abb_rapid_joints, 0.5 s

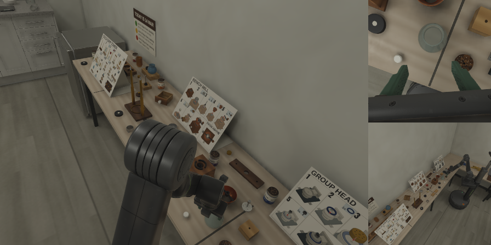R joints -4 37 104 -3 24 6, 536 -32 157, 26 0 -96, 1 -100 0, 74. Torso joints 530. Base. Camera 59 -141 982, 68 37 -64, 52 -85 7
MoveAbsJ [-4.5,37.3,103.7,-3.0,23.6,6.3], vmax, fine, tool0;
g_MoveTo 74.0;
Set_torso [529.7];
Set_base [0.0,0.0,0.0];

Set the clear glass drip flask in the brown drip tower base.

MoveAbsJ [-5.3,38.2,103.2,-3.8,22.8,7.8], vmax, fine, tool0;
